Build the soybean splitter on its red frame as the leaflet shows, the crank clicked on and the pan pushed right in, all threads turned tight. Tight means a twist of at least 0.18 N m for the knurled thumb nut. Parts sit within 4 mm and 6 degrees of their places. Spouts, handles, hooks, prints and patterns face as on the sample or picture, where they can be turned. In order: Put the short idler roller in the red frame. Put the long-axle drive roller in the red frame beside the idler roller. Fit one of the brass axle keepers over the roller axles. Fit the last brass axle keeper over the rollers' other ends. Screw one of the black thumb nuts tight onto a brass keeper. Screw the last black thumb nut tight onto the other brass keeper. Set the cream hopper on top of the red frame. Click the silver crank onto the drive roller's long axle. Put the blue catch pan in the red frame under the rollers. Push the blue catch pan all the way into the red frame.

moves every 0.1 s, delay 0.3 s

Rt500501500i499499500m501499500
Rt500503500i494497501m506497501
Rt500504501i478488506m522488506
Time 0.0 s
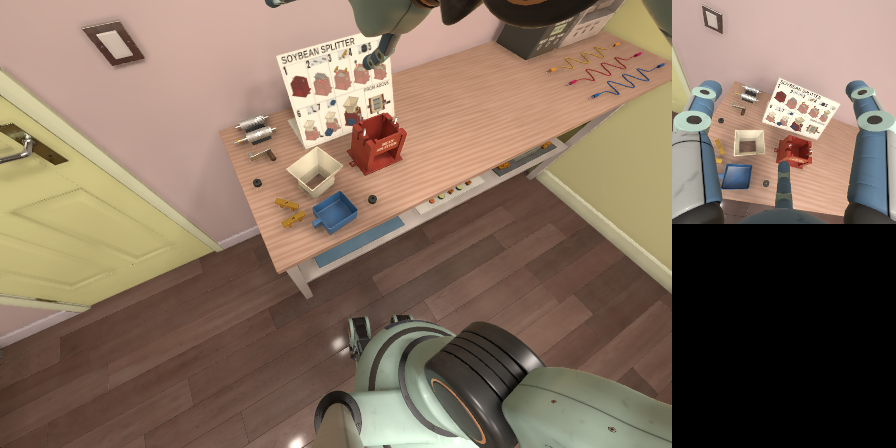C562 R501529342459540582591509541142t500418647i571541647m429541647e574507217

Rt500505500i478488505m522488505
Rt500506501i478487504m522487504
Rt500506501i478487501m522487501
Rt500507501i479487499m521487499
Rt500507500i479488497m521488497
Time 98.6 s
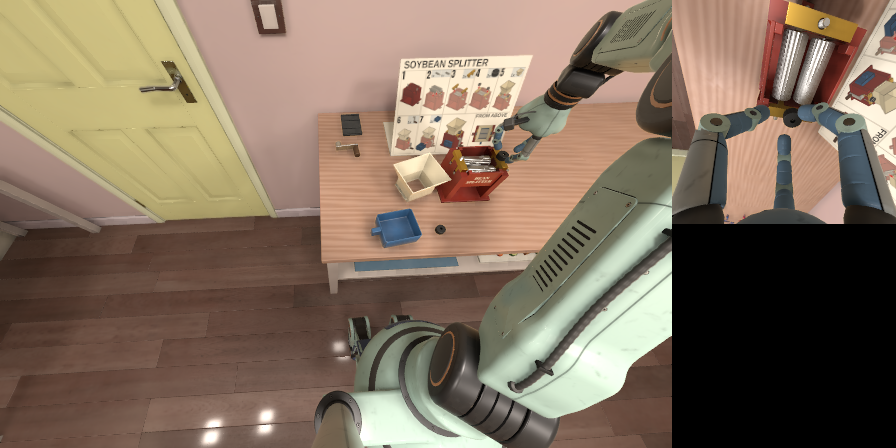C562 R615612362504600509516491598038t500473646i524513646m477514646e572518285

R472526468499468492500
R470530470495468494500
R468532470491468496500
R469530473487470499500
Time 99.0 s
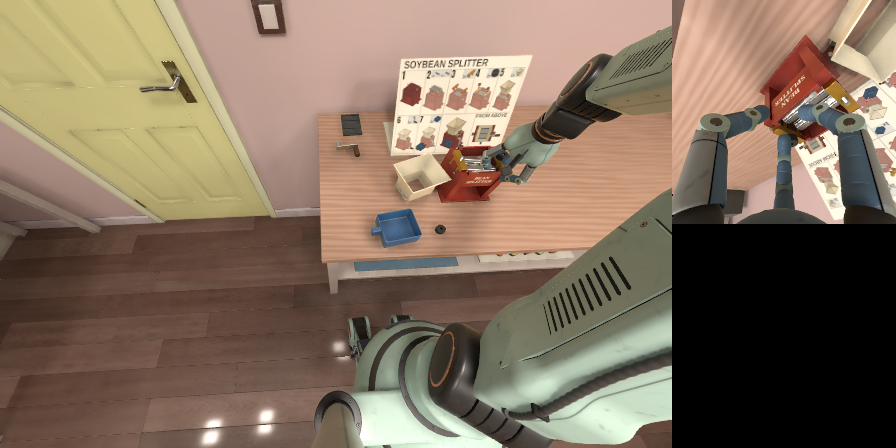C562 R605615348510596525468480593038t500473646i524513646m477514646e562508268

R469527475486471500500
R472523478487473501500
R475520481489477502500
R482514487492484503500
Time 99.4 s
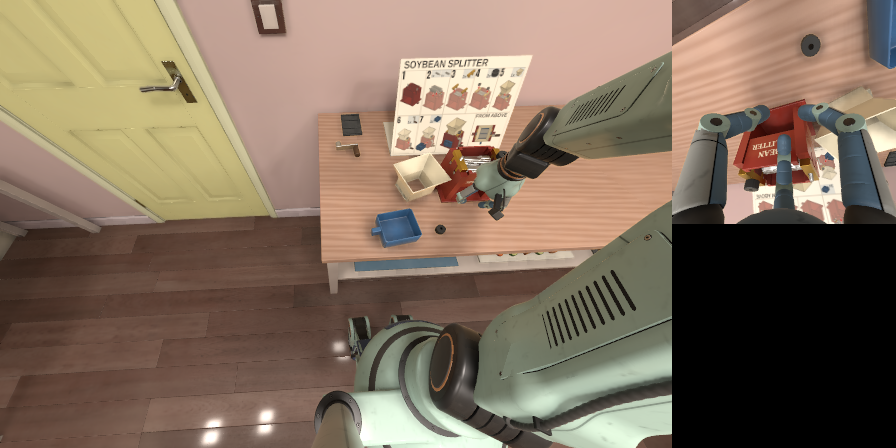C562 R591628334506598517428493569038t500473646i524513646m477514646e559507266

R490508492495491502500
R495503496497496501500
hold
hold
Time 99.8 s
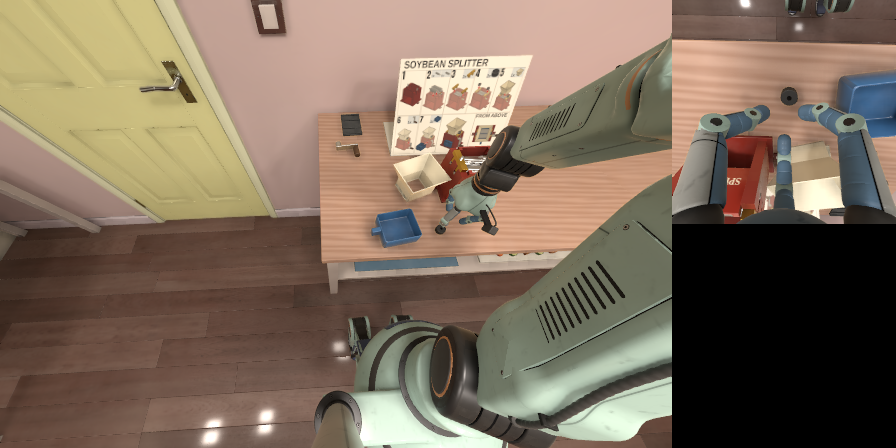C562 R580637326501600502409500541038t500473646i524513646m477514646e559508270

R501500501
R501501501t500498500i502502500m498501500
R501508500
R501517500500499501500t500498500
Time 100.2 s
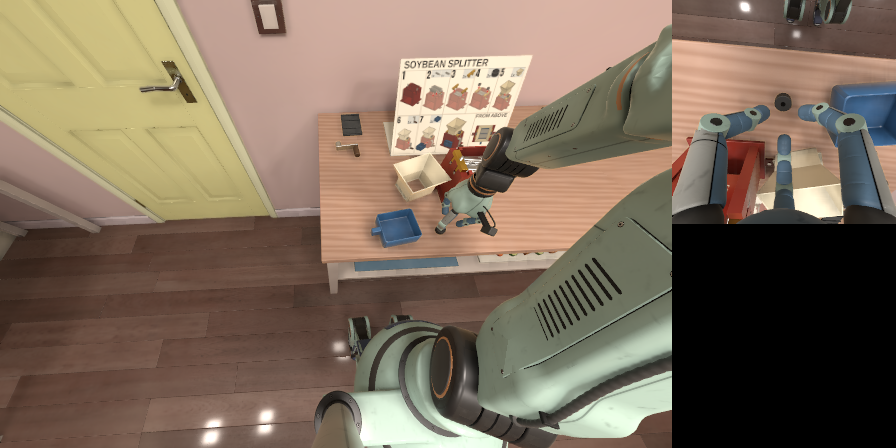C562 R579637324500600500407500537038t500473646i524513646m477514646e559509271

R500523500
R501526501m499500500
R501522501
R500516500
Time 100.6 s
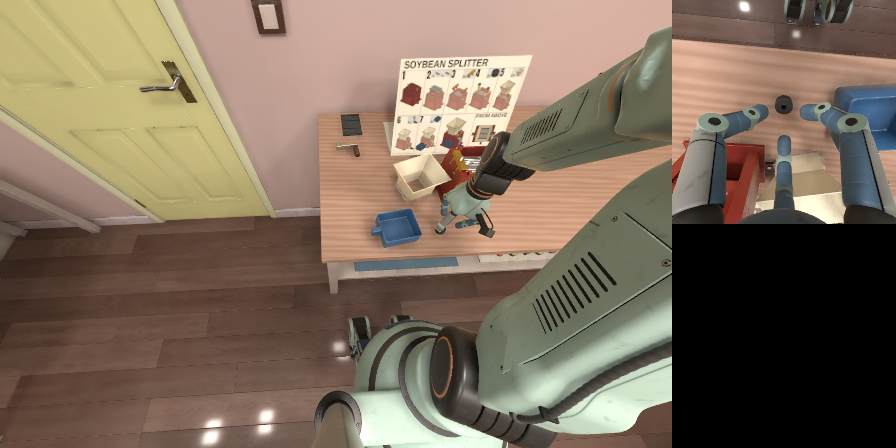C562 R579641325499600500407500537042t500471646i526515646m475515646e560510274

R499508499
hold
R500500500
hold
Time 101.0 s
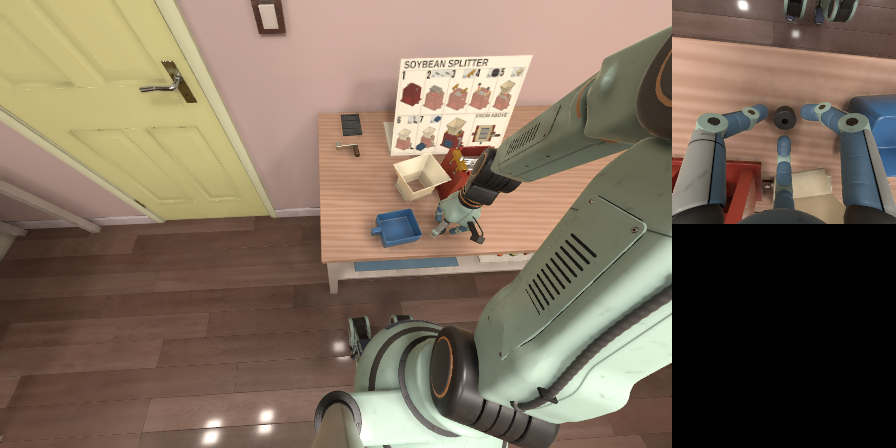C562 R579651325499600500407499536043t500471646i526515646m475515646e563514282

Rt500505500i497498500m504498500
hold
Rm504498500
Rt500505500i497498500m504498500
Ri497498500m504498500
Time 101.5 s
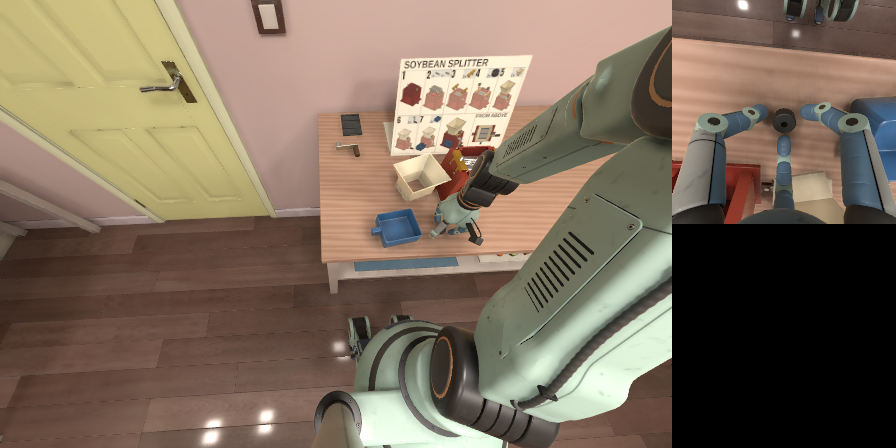C562 R579651325499600500407499537042t500472646i525515646m475514646e563514282

Rt500504500i497498500m504498500
Rt500505500i497498500m504497500
Ri497498500m504497500
Rt500499500i497498500m500499500
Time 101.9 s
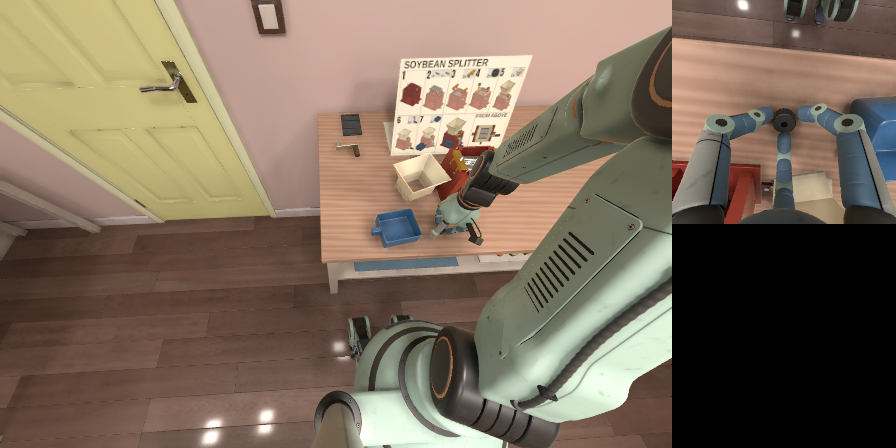C562 R579651325499600500407499537031t500478646i522512646m480512646e563514282

Rt500503499i497499499m503498498
Rt500508496i491495496m510494495
Rt500514494i486492493m516491492
Rt500513494i485491492m516490491
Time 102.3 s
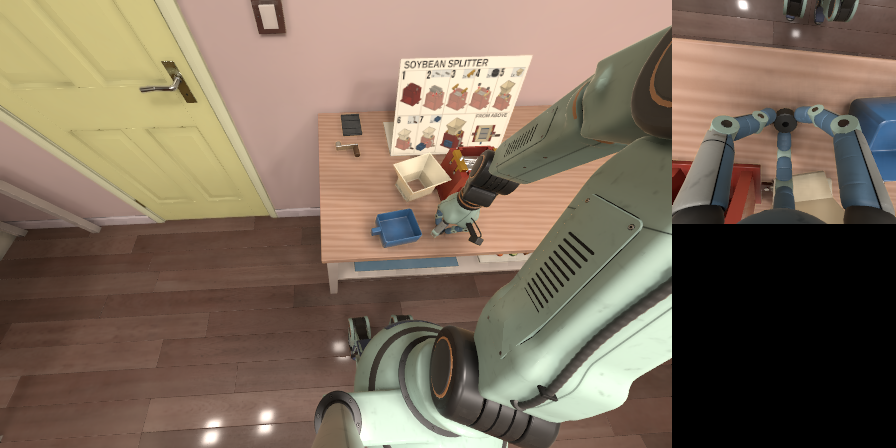C562 R579651325499600500407499537026t500480647i520511647m482511647e563514282

Rt500508496i490494495m511493495
Rm510493495
hold
hold
